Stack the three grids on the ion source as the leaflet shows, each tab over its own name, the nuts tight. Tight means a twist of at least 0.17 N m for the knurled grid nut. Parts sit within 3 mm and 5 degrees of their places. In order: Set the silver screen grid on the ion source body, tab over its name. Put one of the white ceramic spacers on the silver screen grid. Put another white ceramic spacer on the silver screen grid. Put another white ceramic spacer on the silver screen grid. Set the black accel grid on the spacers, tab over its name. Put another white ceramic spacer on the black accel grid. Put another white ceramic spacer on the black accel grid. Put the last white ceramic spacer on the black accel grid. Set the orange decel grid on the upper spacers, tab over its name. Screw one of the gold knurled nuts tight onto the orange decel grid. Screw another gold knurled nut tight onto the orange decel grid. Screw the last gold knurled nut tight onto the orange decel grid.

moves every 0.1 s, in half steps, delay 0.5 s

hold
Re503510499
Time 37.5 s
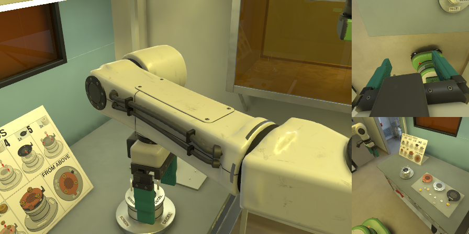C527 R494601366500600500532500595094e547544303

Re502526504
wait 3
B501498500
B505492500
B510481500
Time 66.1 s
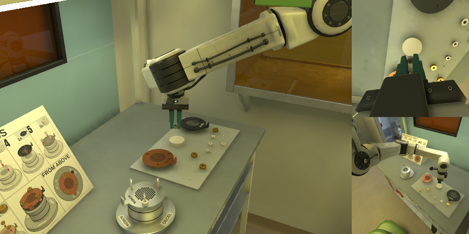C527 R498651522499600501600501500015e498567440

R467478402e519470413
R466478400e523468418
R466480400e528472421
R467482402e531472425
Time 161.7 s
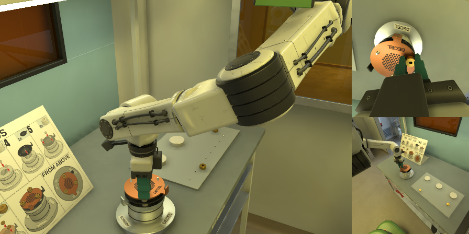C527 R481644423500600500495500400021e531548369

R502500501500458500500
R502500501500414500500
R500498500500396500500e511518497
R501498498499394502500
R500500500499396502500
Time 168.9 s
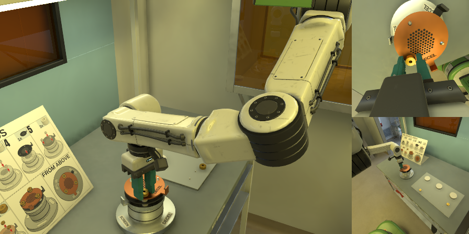C527 R480644422500600499564501576024e541567369

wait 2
R498500499500540500500
R498500499498582499500e485468493
R500500500498596499500
R500500500500596500500
R500498500500598500500e483466497
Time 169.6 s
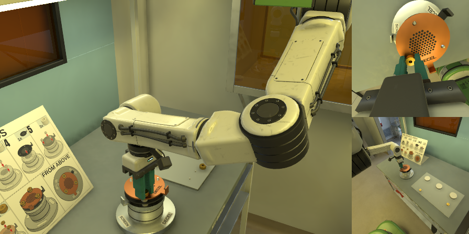C527 R481644422500600500563501578021e541567369

R500498500500598500500
R500498500500596500500
R500498500500596500500
R500498500498598499500e486472500
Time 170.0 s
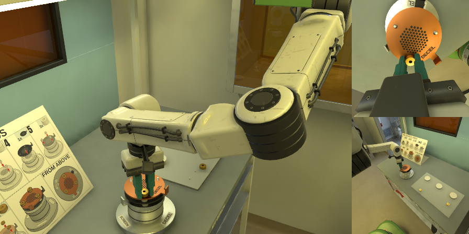C527 R480644422500600500597500525021e538561368

R503498499499592502500
R503498499500558500500
R501500498500522500500
R501500498500504500493
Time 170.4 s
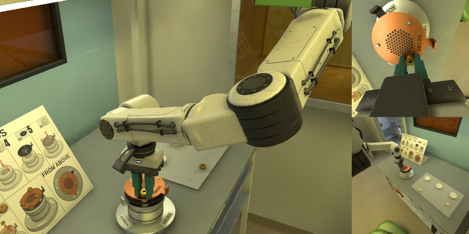C527 R480644422500600500589500455021e535555368

hold
hold
hold
hold
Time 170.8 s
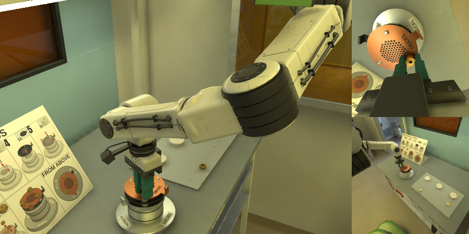C527 R480644423499600500562500421022e533552368

hold
hold
R501500498498500499510
R501500498498500499506
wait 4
R500486500
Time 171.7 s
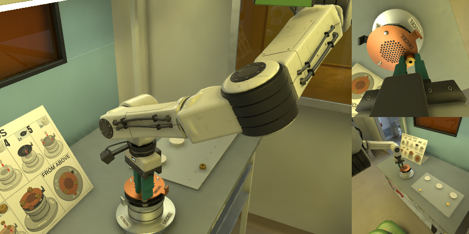C527 R480644423500600500561500421023e533552368

R500464500
R507450511502494501503e501470491
R520448529503480499500e500472493
R530462542501470498500
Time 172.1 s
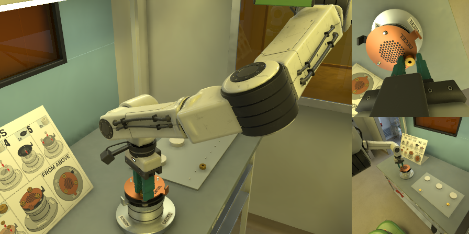C527 R480644422500600499561500421028e533552368

R535486553500464500500
R538502557500462500500
R538506559500462500500
R539508558500462500500
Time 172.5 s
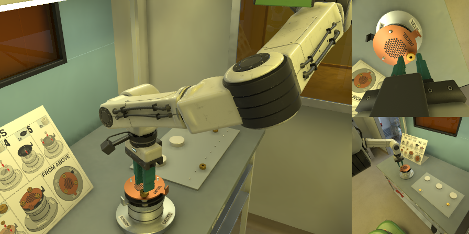C527 R482635425499600500566501425028e533547367

R539510558500462500500
R539512558500462500500e481534526
R539514558501460498500e480534528
R538516557501460498500e483540532
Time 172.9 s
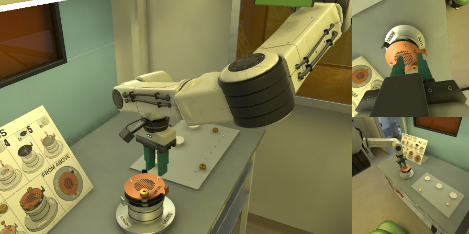C527 R490634437499600500584500446031e531550369

R538520557500462500500
R539522558500462500500
R539524558500460500500
R539526558500460500500
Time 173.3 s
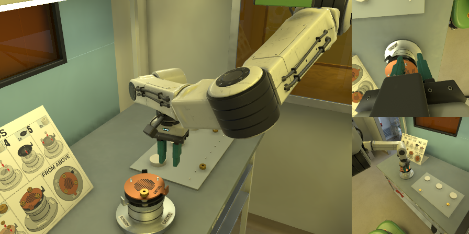C527 R498637450500600500596500473031e527558375

R539526558500462500500
R538526557500462500500
R539526555500462500500
R540526556500462500500
